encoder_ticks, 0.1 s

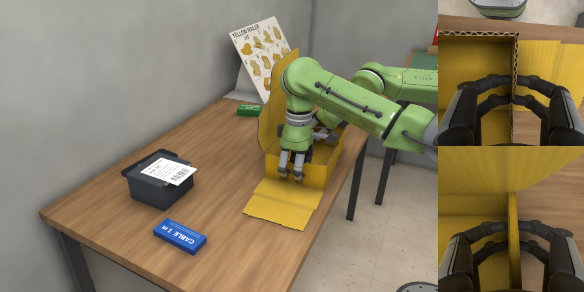R joints -15 -24 53 65 149 66 -91, 574 -117 22, 63 -3 -78, 1 -100 5, 9, tips 18 -12 129, 18 13 130, -18 13 130, -18 -13 129. L joints -11 15 16 75 129 135 52, 529 107 25, -1 1 -100, -1 100 1, 0, tips 18 10 129, 18 -5 129, -18 -6 129, -18 9 129. Torso joints 692. Base. Camera 322 804 512, 46 -75 -48, -87 -50 -5
1881,1772,2650,2785,3739,2803,1008,9,18,-12,129,18,13,130,-18,13,130,-18,-13,129,1919,2217,2226,2901,3521,3585,2637,0,18,10,129,18,-5,129,-18,-6,129,-18,9,129,692,0,0,2048

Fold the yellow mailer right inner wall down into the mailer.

1877,1749,2642,2813,3734,2759,1037,18,18,-17,131,18,17,131,-18,18,131,-18,-17,130,1919,2222,2220,2892,3526,3577,2639,0,18,6,127,18,1,126,-18,1,126,-18,0,125,691,0,0,2048
